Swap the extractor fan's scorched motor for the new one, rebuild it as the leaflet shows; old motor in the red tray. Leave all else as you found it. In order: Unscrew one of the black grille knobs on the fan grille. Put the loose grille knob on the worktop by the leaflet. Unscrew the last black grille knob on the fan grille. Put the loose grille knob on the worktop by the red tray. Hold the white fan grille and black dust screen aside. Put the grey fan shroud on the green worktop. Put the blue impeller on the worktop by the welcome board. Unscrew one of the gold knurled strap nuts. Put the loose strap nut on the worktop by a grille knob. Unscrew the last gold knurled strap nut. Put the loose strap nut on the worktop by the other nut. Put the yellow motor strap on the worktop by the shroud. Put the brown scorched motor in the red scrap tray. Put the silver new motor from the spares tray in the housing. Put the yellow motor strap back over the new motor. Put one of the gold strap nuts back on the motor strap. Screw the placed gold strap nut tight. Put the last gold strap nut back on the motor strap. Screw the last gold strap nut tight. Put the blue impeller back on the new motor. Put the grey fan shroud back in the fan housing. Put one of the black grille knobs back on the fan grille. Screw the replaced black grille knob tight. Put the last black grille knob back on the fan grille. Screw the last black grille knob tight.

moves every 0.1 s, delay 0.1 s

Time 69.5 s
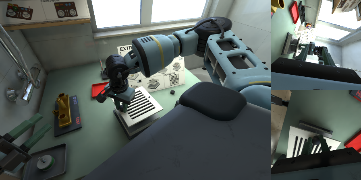C543 R485610335500600500407500537026e559536349 L432582303546500589500400500045e376578182 E461543

R499500500500446500500
R498500501500446500500e499499500
R498500501500445500500
R497500501500445500500
R496500500500446501500e498500500
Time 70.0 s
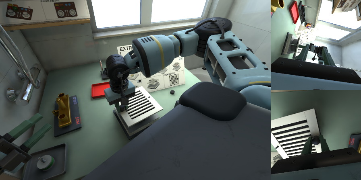C543 R486610335500600500419500442026e559537349 L431582303546500589500400500045e376578182 E461543

R496500500500446501500e498499500
R495500499500446501500e498500500
R495500499499445501500e498501500
R495500498499445501500e498501500
R495500498499445501500e498501500
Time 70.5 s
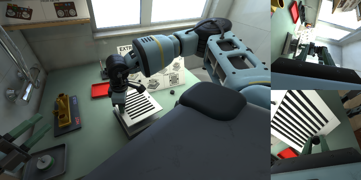C543 R486610336501600501506500400026e559537349 L431582303546500589500400500045e376578182 E461543

R495500497499445501500e499502501
R495501496499445501500e498502501
R495501496499446501500e498501500
R495501495498445501500e498501500
R496501495498446501500e498502500
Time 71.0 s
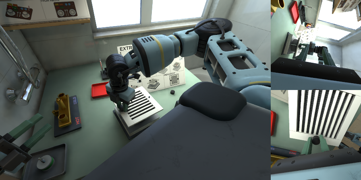C543 R486610336500600501588500452026e559537348 L431582303546500589500400500045e376578182 E461543

R496501495499446500500e498502501
R497501495499445500500e498502500
R498501494499445500500e499502500
R498501494499446500500e499501500
R499501495499445500500e497501500
